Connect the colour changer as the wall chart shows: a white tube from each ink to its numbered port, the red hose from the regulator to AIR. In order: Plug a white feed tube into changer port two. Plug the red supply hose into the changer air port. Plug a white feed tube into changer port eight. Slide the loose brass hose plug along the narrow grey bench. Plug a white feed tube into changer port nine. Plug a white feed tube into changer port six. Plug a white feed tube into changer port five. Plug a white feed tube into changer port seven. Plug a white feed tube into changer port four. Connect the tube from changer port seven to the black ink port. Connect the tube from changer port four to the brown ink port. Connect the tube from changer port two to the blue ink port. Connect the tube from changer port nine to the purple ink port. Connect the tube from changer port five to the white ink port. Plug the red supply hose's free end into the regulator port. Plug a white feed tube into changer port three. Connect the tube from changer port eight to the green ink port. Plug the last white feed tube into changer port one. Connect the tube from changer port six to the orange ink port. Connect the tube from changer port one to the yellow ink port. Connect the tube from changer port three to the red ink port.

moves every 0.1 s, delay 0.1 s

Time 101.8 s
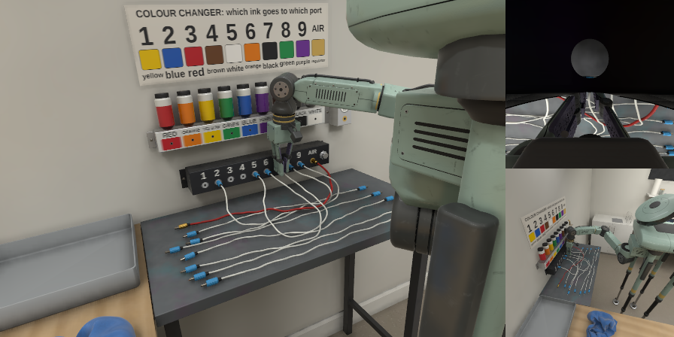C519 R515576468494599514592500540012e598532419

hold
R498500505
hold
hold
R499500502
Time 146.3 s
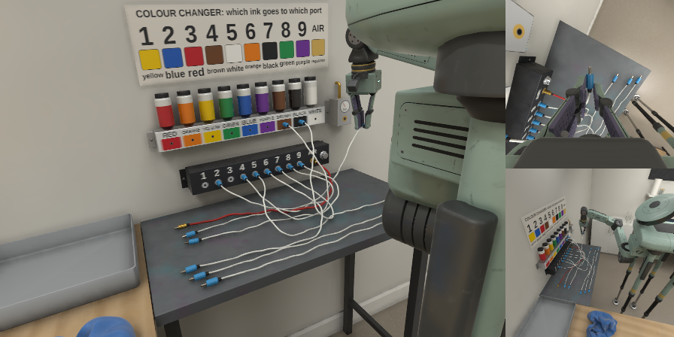C519 R578545473508599511578501438011e621517396

R458476487500481499500e485489508
R450488484500481499500e485493510
R447495482500481500500e485496511
R445498481500481500500e484498513
R446499482500481501500e482499514
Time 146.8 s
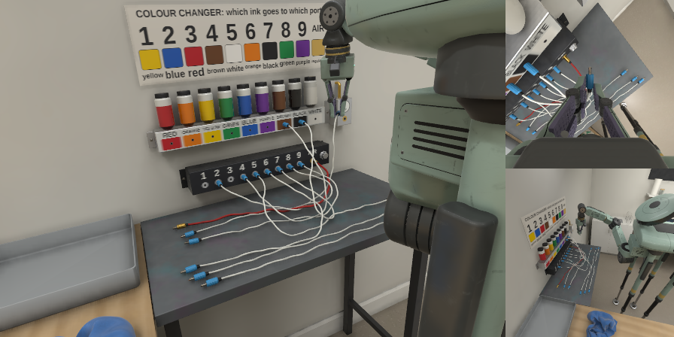C519 R554535466505599514595499469011e613512400

R447499482500481501500e480499515
R446499482500481501500e478499515
R446499482500481501500e475498516
R447500482500481501500e473499516
R446500482500481500500e470499516
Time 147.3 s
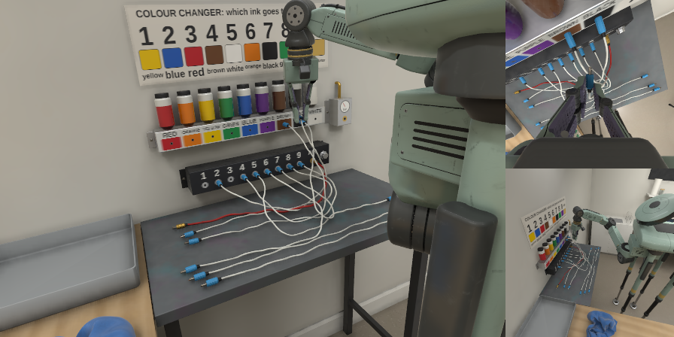C519 R526535456500599515600500503012e601510408

R447501484500481500500e468499515
R450507490500481501500e468503516
R458513500500483501500e472508515
R470517510500487501500e479511513
R484516516501491501500
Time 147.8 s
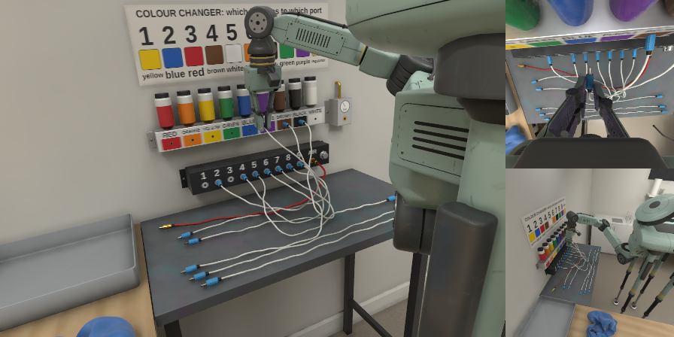C519 R501538452495599514594500535012e585511416

R493511516
R496505512
R497501506500500500500
R499500502
hold
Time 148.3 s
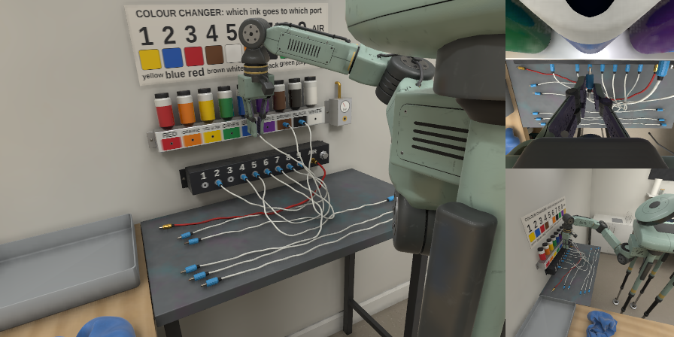C519 R498542458494599514592500540012e580515420

hold
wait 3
R498500502
R497499505
R496500506
R497500506
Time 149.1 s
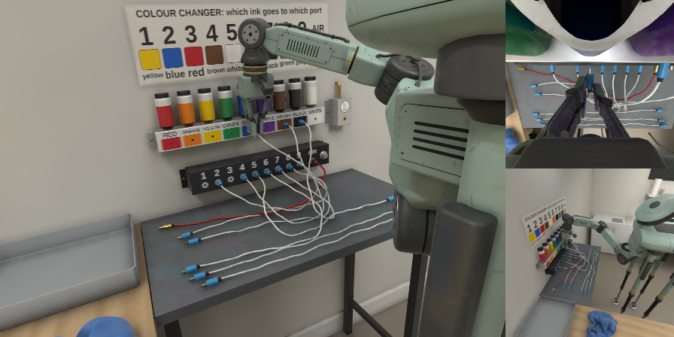C519 R497542459494599514592500540012e580515420

R497500506
R498500506
R498500504
hold
hold
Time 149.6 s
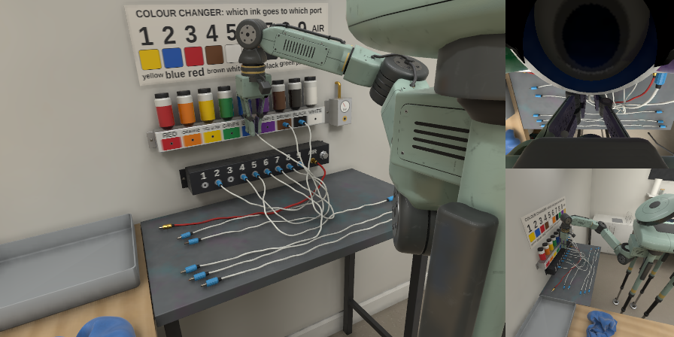C519 R496542461494599514592500540012e577515421

hold
R498500504502500501500
R497500506503500501500
R496500508503500501500
R496500509
R496500508
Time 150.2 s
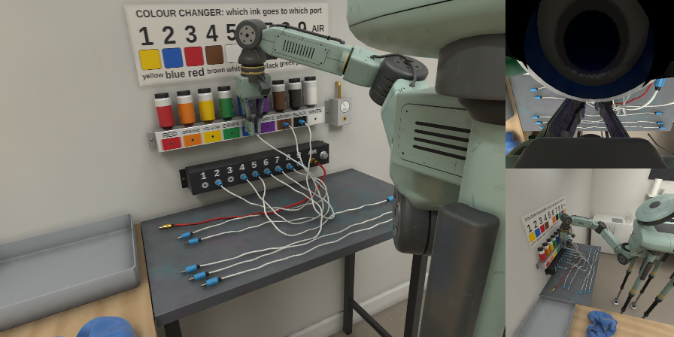C519 R496542462494599515592500540012e577515421

hold
hold
R499500502
R500500498
hold
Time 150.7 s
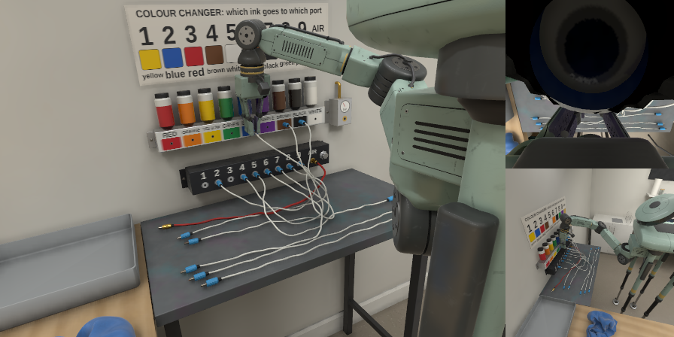C519 R496542463493598516592500540012e577515421

Re504497498
hold
hold
R500499498500500500513
hold
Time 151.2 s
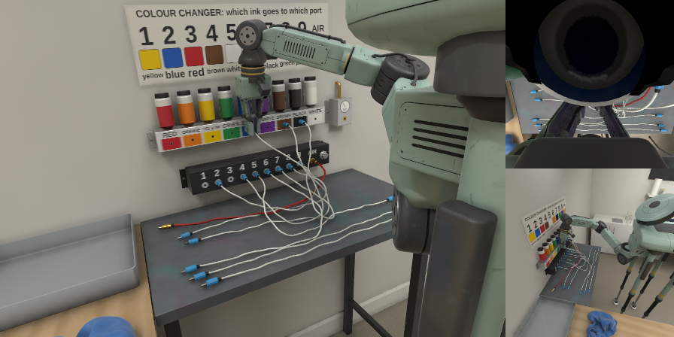C519 R496542463493598517592500540012e578515420

hold
hold
hold
hold
R502495497500500500505
R503489493500499500500
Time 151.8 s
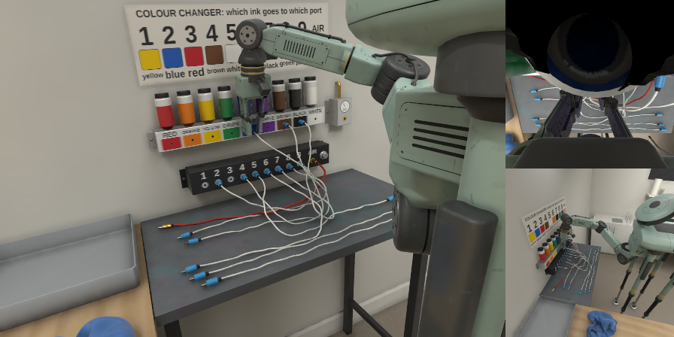C519 R496542462493598517592500540026e578514420

R506481484500495500500
R506478476499490500500
R496483468499484500500e503494496
R482494464499482500500e494497500
R472503463499480499500e486501504
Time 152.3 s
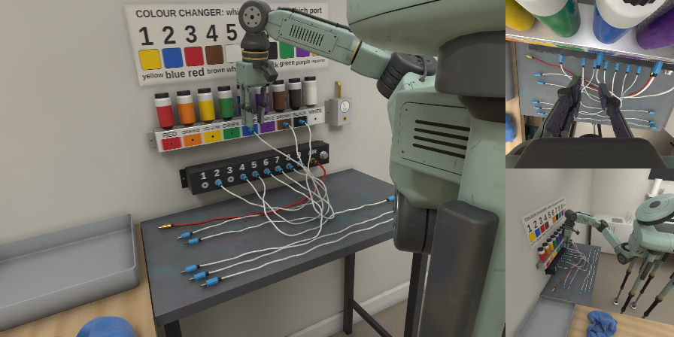C519 R494534449490598514582500557030e580511418

R467508465499480499500e480504506
R466511468499480499500e477505507
R466512468499480500500e477506507
R467513469499481500500
R467516469499480500500
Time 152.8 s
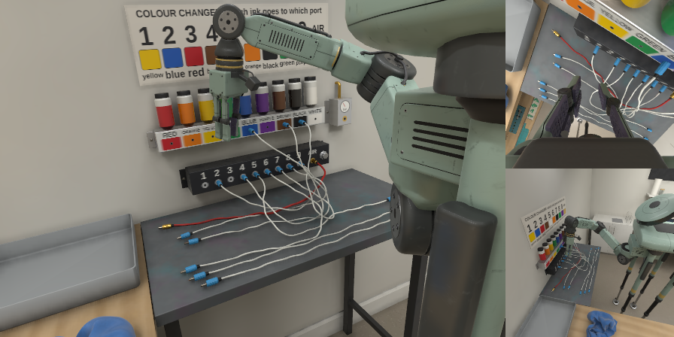C519 R477539432487599509556500583030e568514422

R467517470500480500500
R468519471500480500500e473509505
R471524473499481499500e475512505
R475529476499481499500e478517506
R480537481500480500500e483521507
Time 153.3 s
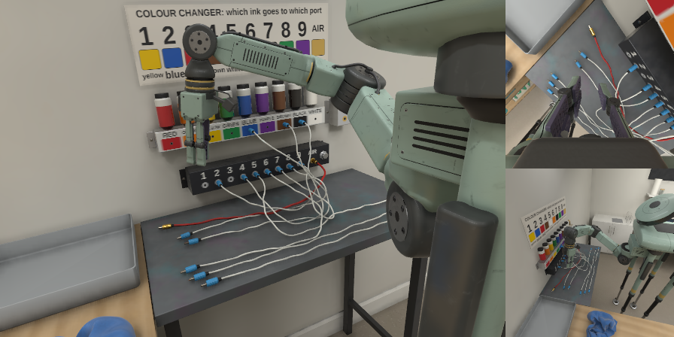C519 R461551417486599503524500597030e554520425

R486541486500480500500e489523507
R491545491499480500500e495528508
R496546496500481500500e499530508
R499546499500481500500e502529507
R500545500500482500500e502528506
